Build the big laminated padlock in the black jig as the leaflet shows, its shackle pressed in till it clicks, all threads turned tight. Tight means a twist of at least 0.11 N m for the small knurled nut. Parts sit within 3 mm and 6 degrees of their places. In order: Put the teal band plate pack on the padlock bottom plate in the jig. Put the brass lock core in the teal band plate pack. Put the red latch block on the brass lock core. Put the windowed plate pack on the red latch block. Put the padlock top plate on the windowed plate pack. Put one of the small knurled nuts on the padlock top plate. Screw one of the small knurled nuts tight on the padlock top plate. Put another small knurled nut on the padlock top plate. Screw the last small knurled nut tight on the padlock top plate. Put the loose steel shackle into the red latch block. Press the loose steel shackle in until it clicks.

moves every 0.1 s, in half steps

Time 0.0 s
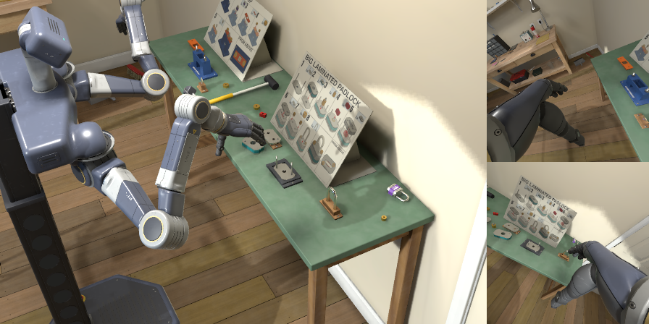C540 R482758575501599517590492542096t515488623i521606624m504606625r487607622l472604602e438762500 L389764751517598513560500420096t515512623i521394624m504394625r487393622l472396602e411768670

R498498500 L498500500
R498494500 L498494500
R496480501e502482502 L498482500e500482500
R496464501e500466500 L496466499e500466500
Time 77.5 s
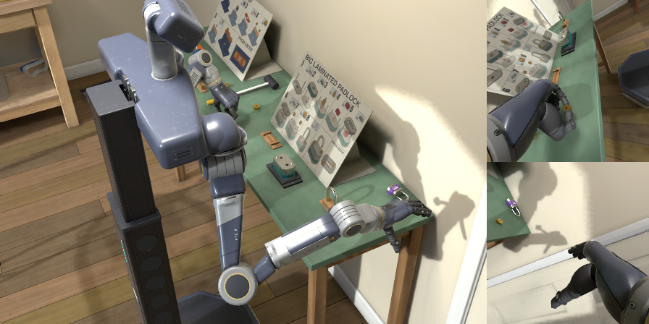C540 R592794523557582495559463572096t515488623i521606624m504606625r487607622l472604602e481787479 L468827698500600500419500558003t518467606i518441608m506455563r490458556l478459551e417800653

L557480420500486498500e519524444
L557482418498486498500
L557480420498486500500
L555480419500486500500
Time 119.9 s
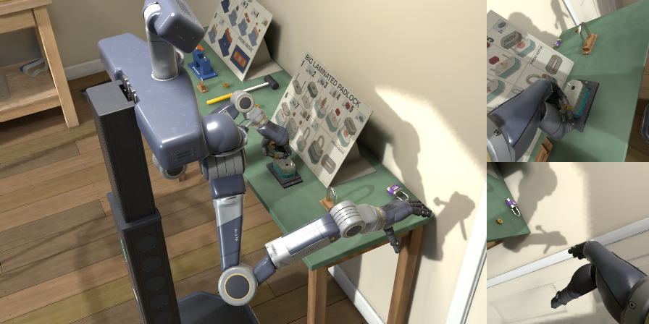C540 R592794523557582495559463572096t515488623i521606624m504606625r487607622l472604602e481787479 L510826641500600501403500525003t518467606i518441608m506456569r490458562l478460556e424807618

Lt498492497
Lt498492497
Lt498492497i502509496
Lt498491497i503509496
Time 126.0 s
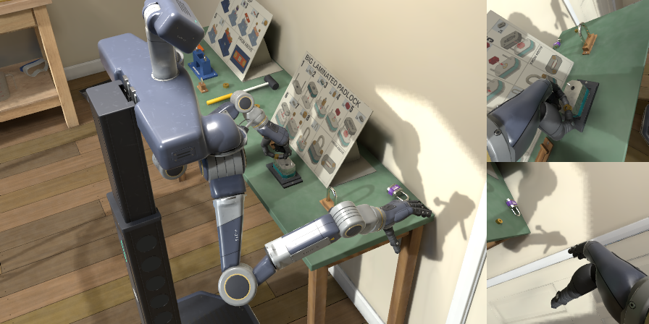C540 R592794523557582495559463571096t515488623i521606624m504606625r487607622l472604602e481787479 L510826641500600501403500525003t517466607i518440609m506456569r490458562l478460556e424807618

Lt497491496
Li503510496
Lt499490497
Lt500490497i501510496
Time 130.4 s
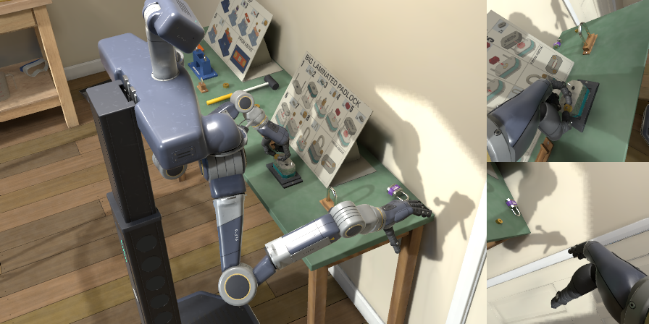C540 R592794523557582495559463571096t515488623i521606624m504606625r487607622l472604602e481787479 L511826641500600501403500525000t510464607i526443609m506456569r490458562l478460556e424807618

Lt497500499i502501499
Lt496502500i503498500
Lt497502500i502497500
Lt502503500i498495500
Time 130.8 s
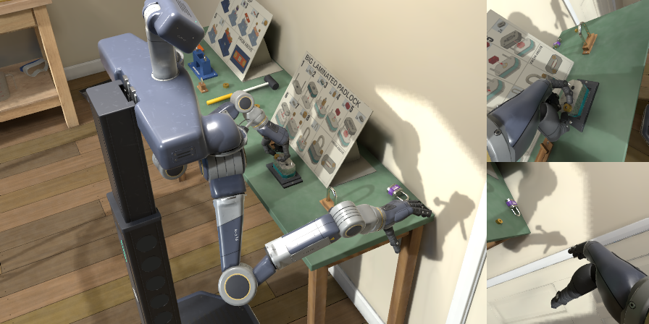C540 R592794523557582495559463572096t515488623i521606624m504606625r487607622l472604602e481787479 L510826641500600501403500525002t506466606i528441608m506456569r490458562l478460556e424807618

Lt508503500i493495500
Lt511503500i490496500
Lt509501500i493499500
Lt504498499i497504499
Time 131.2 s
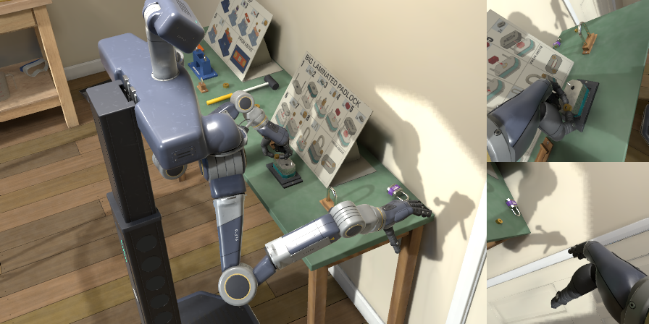C540 R592794523557582495559463572096t515488623i521606624m504606625r487607622l472604602e481787479 L510826641500600501403500525007t518468606i518437608m506456569r490458562l478460556e424807618

Lt501494498i500508498
Lt500491497i501510497
Lt499492497i502509497
hold
Lt498492497i502509496
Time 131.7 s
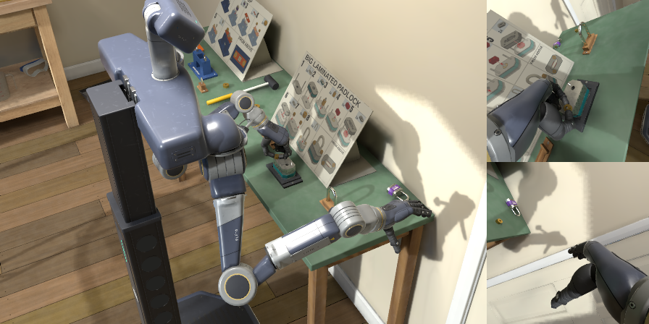C540 R592794523557582495559463571096t515488623i521606624m504606625r487607622l472604602e481787479 L511826641500600501403500525003t517466606i519440608m506456569r490458562l478460556e424807618

Li502509496
Lt497492497i502510496
Lt497491496i502510496
Lt498490496i502510496
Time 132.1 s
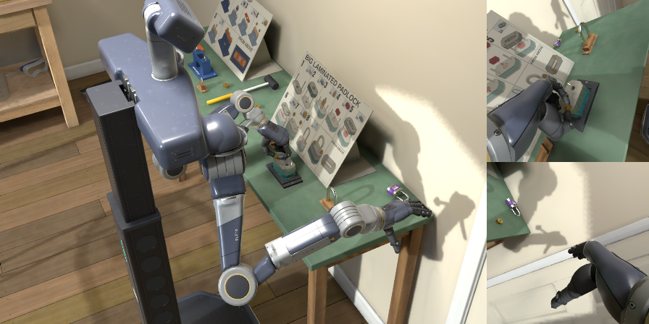C540 R592794523557582495559463571096t515488623i521606624m504606625r487607622l472604602e481787479 L511826641500600501403500525002t513465607i521441609m506456569r490458562l478460556e424807618

Lt499490496i501511495
hold
Lt498499500i502501500
Lt497502500i503498500
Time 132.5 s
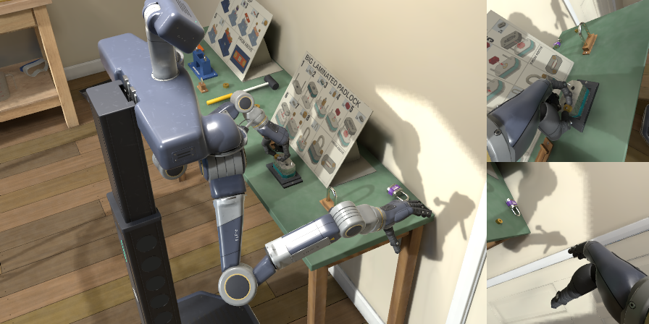C540 R592794523557582495559463571096t515488623i521606624m504606625r487607622l472604602e481787479 L510826641500600501403500525000t509464606i526444608m506456569r490458562l478460556e424807618

Lt497503500
Lt500503500i499496500
Lt506503500i495495500
L498500500t510503500i491495500
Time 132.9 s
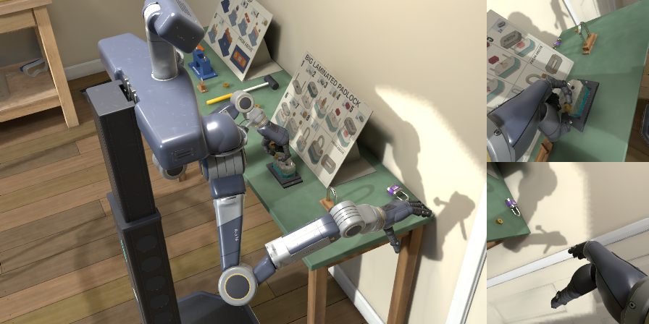C540 R592794523557582495559463572096t515488623i521606624m504606625r487607622l472604602e481787479 L510826641500600501403500525005t509467606i526439608m506456569r490458562l478460556e424807618

Lt510502500i492497500
Lt506499499i495501499
Lt502495498i499507498
Lt501492497i501510497
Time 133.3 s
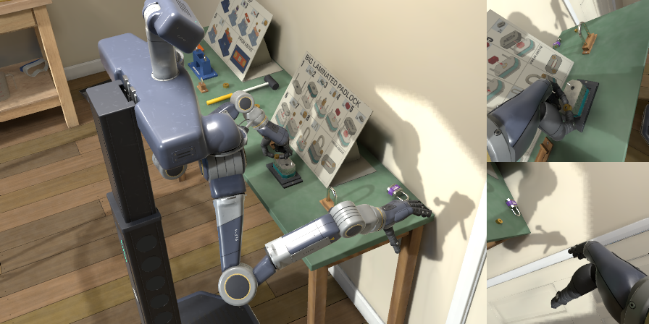C540 R592794523557582495559463572096t515488623i521606624m504606625r487607622l472604602e481787479 L510826641500600501403500525005t518467606i518439607m506456569r490458562l478460556e424807618

Lt499492497i502510497
hold
Lt498492497
Lt498492497
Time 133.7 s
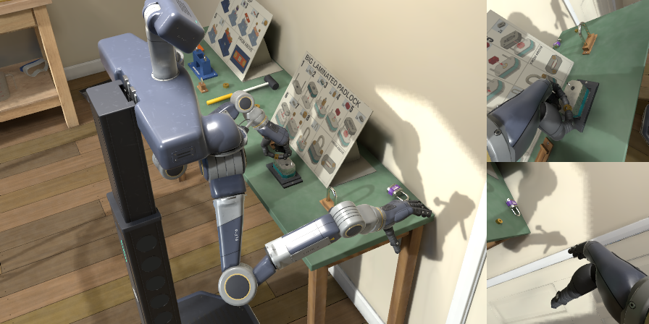C540 R592794523557582495559463571096t515488623i521606624m504606625r487607622l472604602e481787479 L511826641500600501403500525003t517466606i519440608m506456569r490458562l478460556e424807618

Lt497491497i502509496
Li503510496
Lt498490496
hold
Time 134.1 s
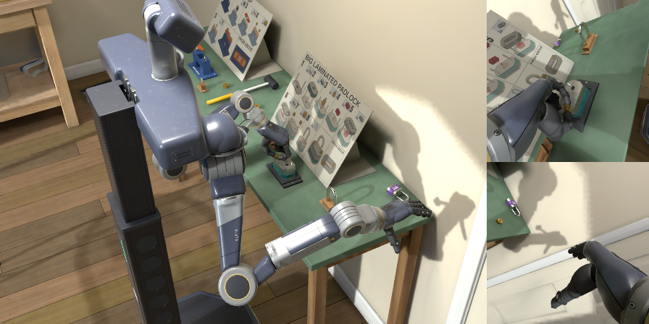C540 R592794523557582495559463571096t515488623i521606624m504606625r487607622l472604602e481787479 L511826641500600501403500525001t513465606i524442608m506456569r490458562l478460556e424807618

Lt499490496i499509496
Lt496498500i502502500
Lt495500500i503500500
Lt496502500i504498500
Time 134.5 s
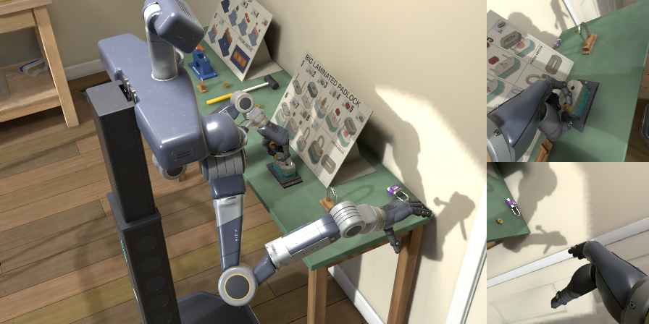C540 R592794523557582495559463571096t515488623i521606624m504606625r487607622l472604602e481787479 L510826641500600501403500525000t508464607i526443608m506456569r490458562l478460556e424807618

Lt499502499i502497499
Lt504503499i497495500
Lt508503499i492495500
Lt510503500i490497500
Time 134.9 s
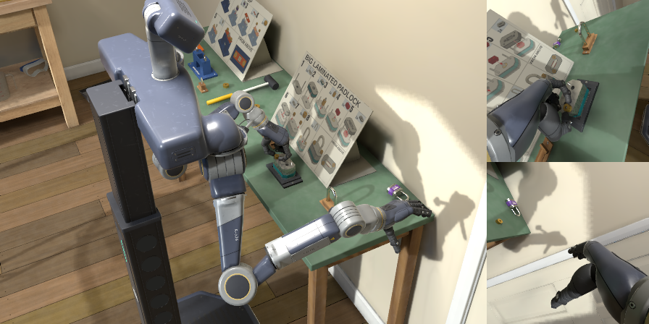C540 R592794523557582495559463572096t515488623i521606624m504606625r487607622l472604602e481787479 L510826641500600501403500525006t511468605i524438608m506456569r490458562l478460556e424807618

Lt508501500i494500500
Lt504497499i498505499
Lt501493498i500509498
Lt500491498i501510497
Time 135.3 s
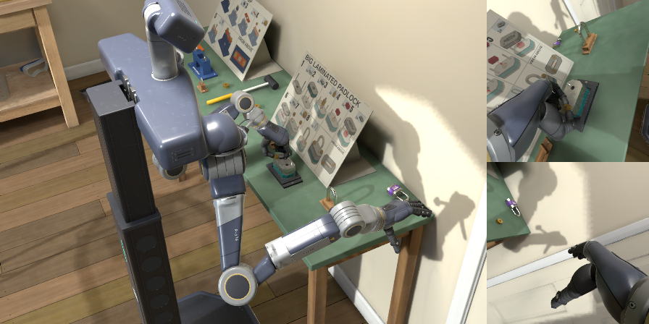C540 R592794523557582495559463571096t515488623i521606624m504606625r487607622l472604602e481787479 L511826641500600501403500525004t518467605i518440608m506456569r490458562l478460556e424807618

Lt499492498
Lt498492497i502509496
hold
Lt497492497i503510496
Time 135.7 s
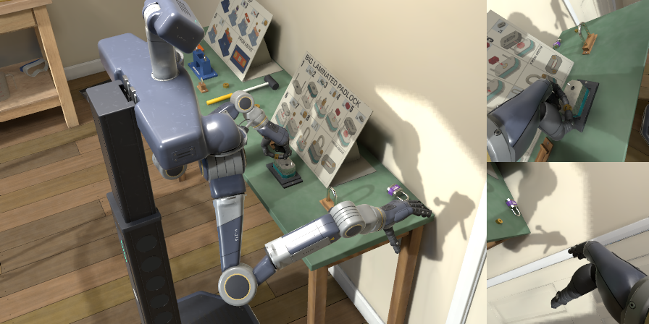C540 R592794523557582495559463571096t515488623i521606624m504606625r487607622l472604602e481787479 L510826641500600501403500525003t517466606i519440609m506456569r490458562l478460556e424807618

Lt497491497
Lt497490497i503510496
hold
Lt499490496i501510495
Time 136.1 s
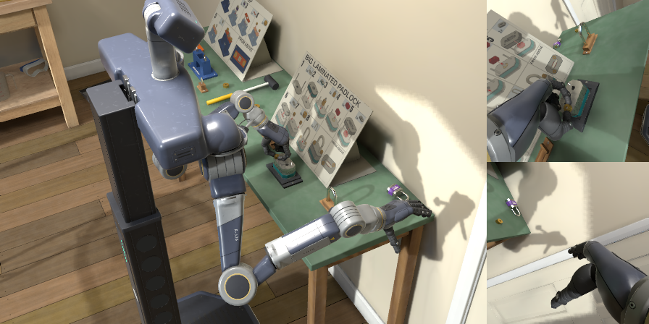C540 R592794523557582495559463572096t515488623i521606624m504606625r487607622l472604602e481787479 L510826641500600501403500525001t513465607i525442609m506456569r490458562l478460556e424807618

Li498510495
Lt499493498i498507497
Lt497498499i500501499
Lt495502499i503498499
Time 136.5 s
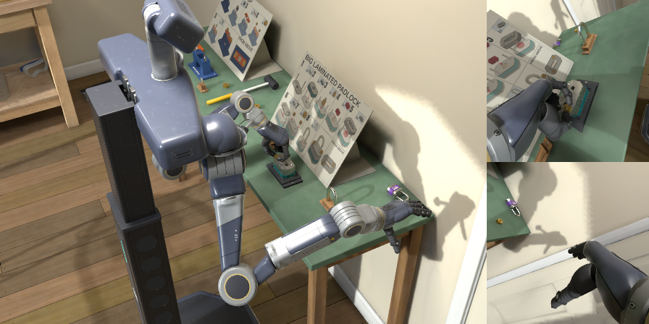C540 R592794523557582495559463571096t515488623i521606624m504606625r487607622l472604602e481787479 L510826641500600501403500525000t509464607i526443609m506456569r490458562l478460556e424807618

Lt497502499i503497499
Lt501503500i499496500
Lt507503500i494495500
Lt509503500i491496500
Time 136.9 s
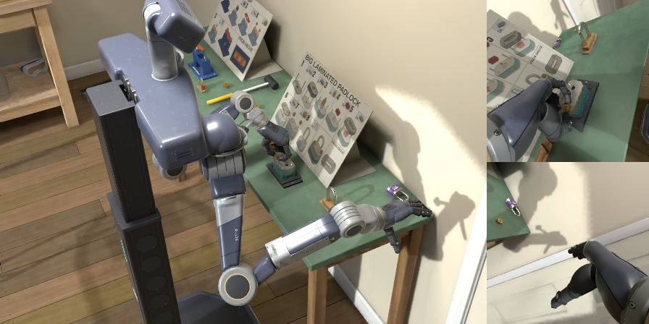C540 R592794523557582495559463572096t515488623i521606624m504606625r487607622l472604602e481787479 L510826641500600501403500525006t511468606i524438608m506456569r490458562l478460556e424807618

Lt499500500i501500500
Lt500501500i500499500m500500502r500501501
Lt504502500i495498499m500501505r500500502l500500502
Lt506503500
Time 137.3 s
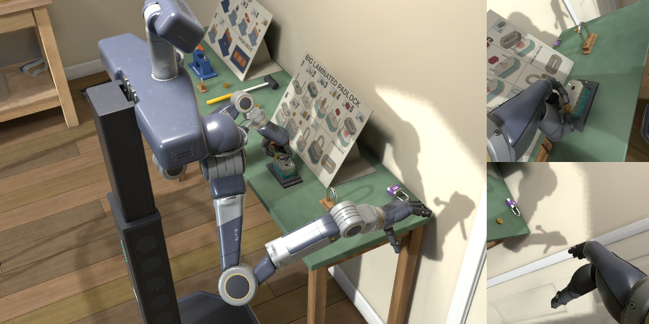C540 R592794523557582495559463572096t515488623i521606624m504606625r487607622l472604602e481787479 L511826641500600501403500525008t515469606i520436608m506456573r490458563l478460557e424807618

Li496499500r500500502
L496498501498500500500l501500501
L496496501r500501501
hold
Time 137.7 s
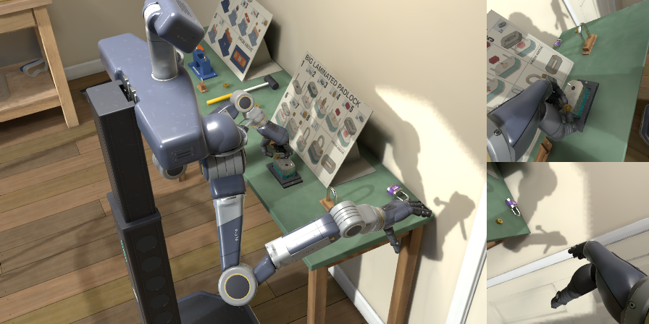C540 R592794523557582495559463571096t515488623i521606624m504606625r487607622l472604602e481787479 L510826641500600500403500525010t517471606i517435608m506457574r490459565l479460558e424807618

Lr500501501l500501501
L498500502
hold
Lt500495500i500505500
hold
Li501505500
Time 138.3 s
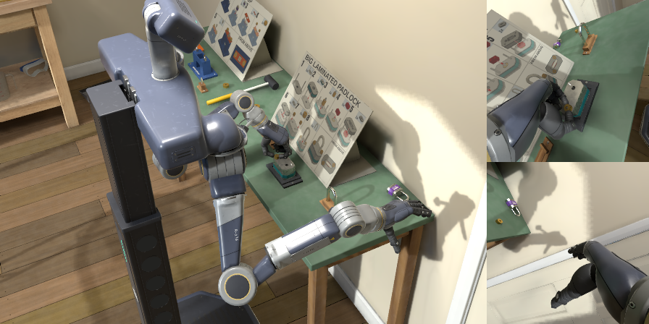C540 R592794523557582495559463571096t515488623i521606624m504606625r487607622l472604602e481787479 L510826641500600500403500525004t517467606i518439609m506457574r490459566l478461559e424807619

Lt500499500i500501499
Lt501496497i502507496m500500499r500500499
Lt502487492i503515491m500500497r500500497l501500497
Lt503480487i505521486
Li504520486m500500497r500500497
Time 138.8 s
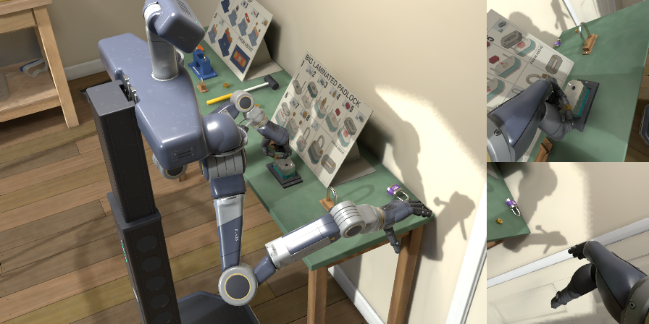C540 R592794523557582495559463571096t515488623i521606624m504606625r487607622l472604602e481787479 L510826641500600500403500525002t517466605i518440607m507457571r490460563l479461557e424807619

L496498501500504500500t503479488i505522486m500500497r500500497l501500498
L498498502500512500500t503479487m500500497l501500498
L498500502500518500500i505522485m500500497r500500497l500500498
L498500502498522500500m500500497l500500498
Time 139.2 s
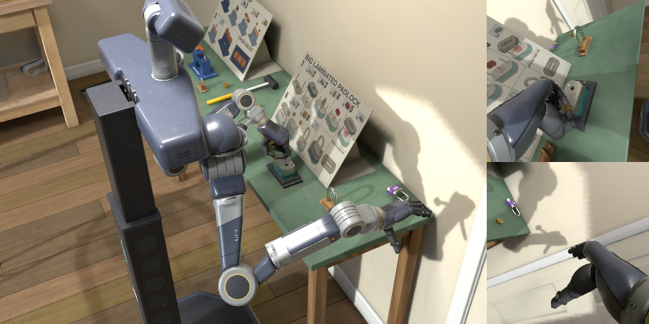C540 R592794523557582495559463571096t515488623i521606624m504606625r487607622l472604602e481787479 L510826641500600500406500535002t517466606i518440608m507457567r491460560l479461554e425807622

L498500502498522500500m500500497r500499497l500500498
L498500500500522500500
L498500500500522500500m500499498r499499498l500499498e501498536
L498500500500520500500
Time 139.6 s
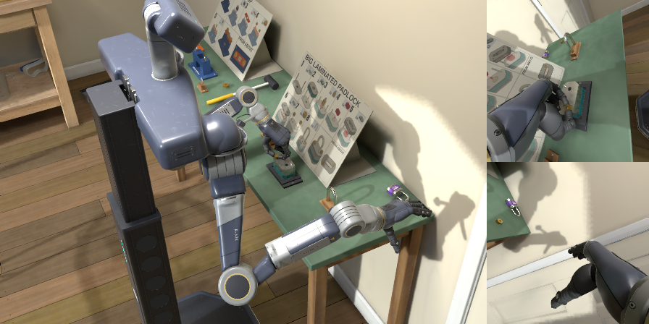C540 R592794523557582495559463572096t515488623i521606624m504606625r487607622l472604602e481787479 L511826641500600499413500550002t517466606i518440608m507456564r490459557l479460552e426807630

L498500502500520500500
L498500500500522500500m500499499r500499499l500499499
L498500500500522500500
L498500502500522500500
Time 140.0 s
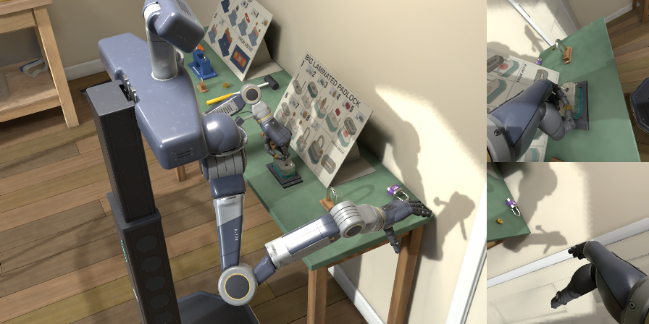C540 R592794523557582495559463571096t515488623i521606624m504606625r487607622l472604602e481787479 L511826641500600500422500563003t517466606i518440608m507455563r490458556l478459551e427806637

L498500502500522500500
L498500500500520498500
L498500500500520498500
L498500500498522500500
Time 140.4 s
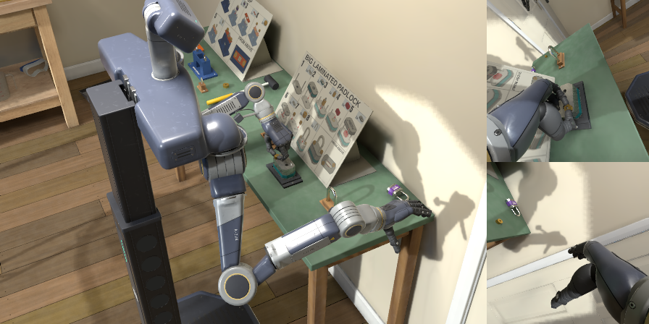C540 R592794523557582495559463572096t515488623i521606624m504606625r487607622l472604602e481787479 L511826641500600500433500574003t518466606i518440608m507455563r490458556l478459551e428805643

L498500500498522500500
L498500500500522500500
L496500499500522500500e509490534
L496500499500522500500
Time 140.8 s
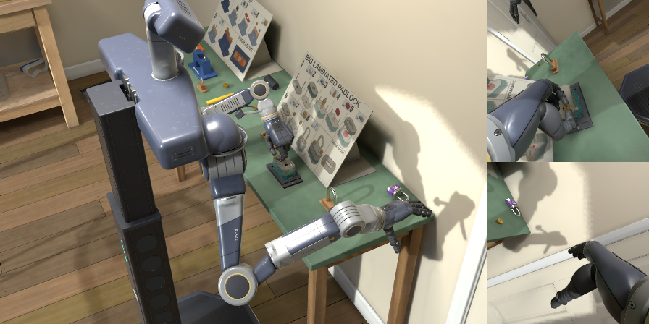C540 R592794523557582495559463571096t515488623i521606624m504606625r487607622l472604602e481787479 L511826641500600499446501584003t518466606i518440608m507455563r490458556l478459551e430803650

L496500499500520500500
L498500500500520500500
L498500500500522500500
L498500500500522500500
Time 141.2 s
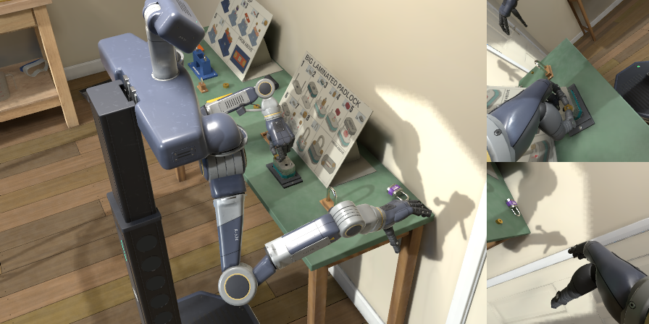C540 R592794523557582495559463572096t515488623i521606624m504606625r487607622l472604602e481787479 L511826640500600500460500592003t518466606i518440608m507455563r490458556l478459551e433801655

L496500499500522500500
L496500499500522500500
L496500499500522500500
L496500499500522500500
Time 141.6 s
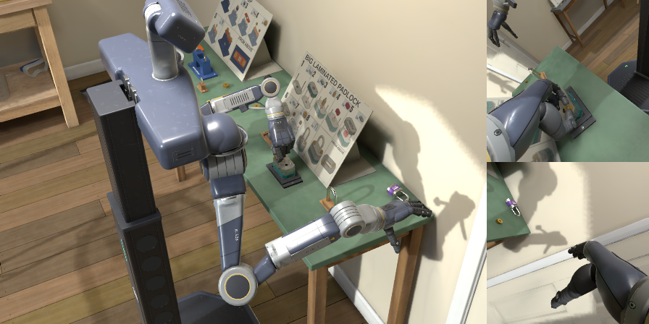C540 R592794523557582495559463572096t515488623i521606624m504606625r487607622l472604602e481788479 L511826640499600500476500597003t519466606i518440608m507455563r490458556l478459551e436798659

L496500499500522498500
L496500499500522498500
L496500499500522500500
L496500501500520500500
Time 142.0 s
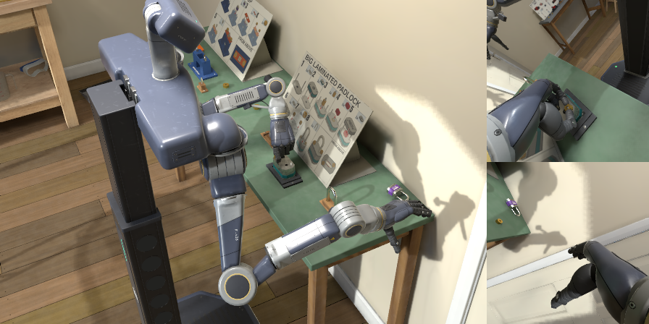C540 R592794523557582495559463571096t515488623i521606624m504606625r487607622l472604602e481788479 L511826640500600500492500600003t520466606i518440608m507455563r490458556l478459551e439796662

L496500501500522500500
L496500499500522500500
L496500501500522500500
L496500501500522500500
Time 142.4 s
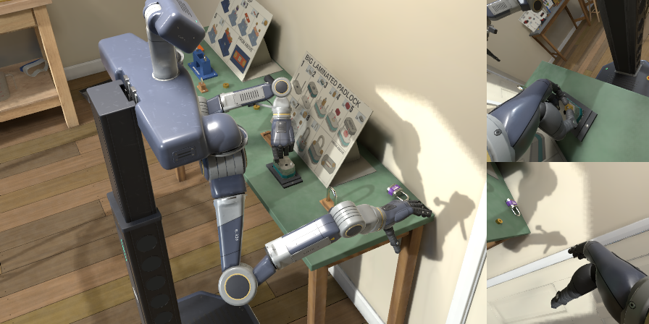C540 R592794523557582495559463571096t515488623i521606624m504606625r487607622l472604602e481788479 L511826640500600499508501600003t520466606i518440608m507455563r490458556l478459551e443794665

L496500501500522500500
L496500501500522500500e515482518
L494500501500518500500
L494500501500510500500e506488513
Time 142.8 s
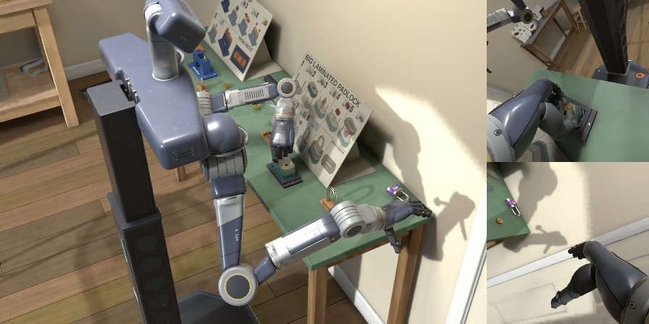C540 R592794523557582495559463571096t515488623i521606624m504606625r487607622l472604602e481787479 L511826640500600499521501598003t521466606i518440608m507455563r490458556l478459551e447790668

hold
Lt498479486i505522483r500499500l500499500
hold
hold
L498498502
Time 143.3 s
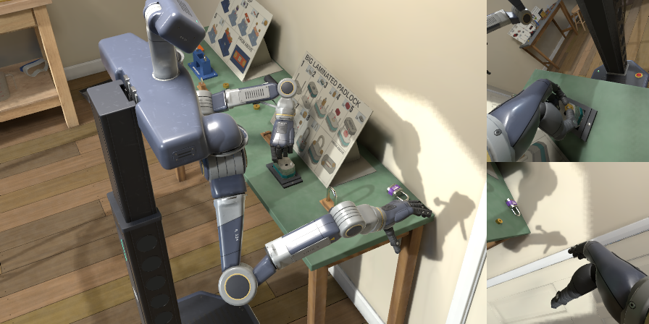C540 R592794523557582495559463571096t515488623i521606624m504606625r487607622l472604602e481787479 L511826640500600499522501598003t521466606i518440608m507455563r490457556l478458551e447790669

hold
hold
L496500501
L498500500
Lt497480487i505523483
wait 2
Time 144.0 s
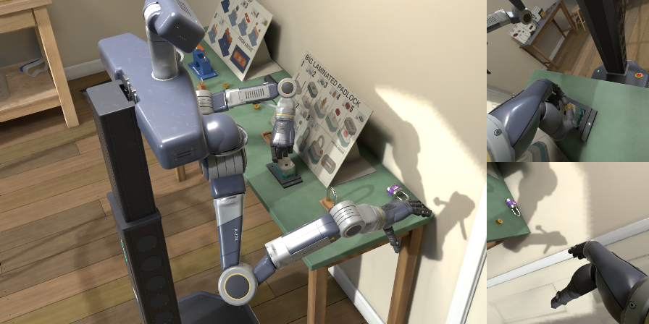C540 R592794523557582495559463572096t515488623i521606624m504606625r487607622l472604602e481787479 L511826640500600499522501598003t520466606i518440608m507455563r490457556l478458551e447790669

Lt499483490i504519487
Lt499493497i501508496
Lt500501500i500499500
Lt501502500i500498500
Lt501504501i500497500
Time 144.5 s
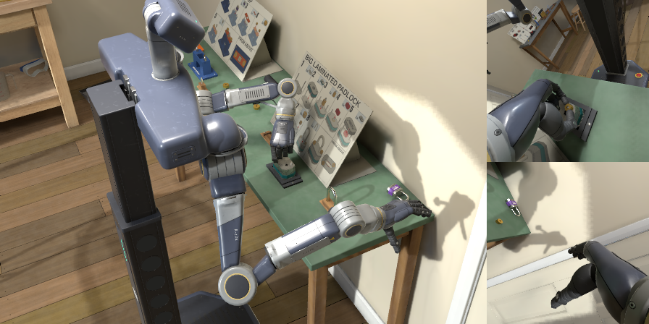C540 R592794523557582495559463572096t515488623i521606624m504606625r487607622l472604602e481787479 L511826640500600499522501598006t520467606i518438609m507455563r490457556l478458551e447790669

Lt500504501i499496500
Lt498507501i499494499m500501504r500500503l500501501
Lt498504500m500502507r500501504l501502505
Lt498502499m500502508r500502507l501503505
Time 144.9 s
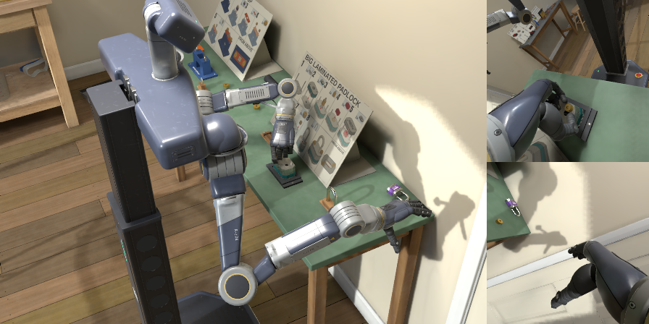C540 R592794523557582495559463572096t515488623i521606624m504606625r487607622l472604602e481787479 L511826640500600499522501598014t519474607i517432608m507457569r490458560l478460554e447790669

L498498502m500500506r500501504l501501505
Lm500500504r500500503l500500503
Lt499500500r500500502l500500503
hold
Lr500501502
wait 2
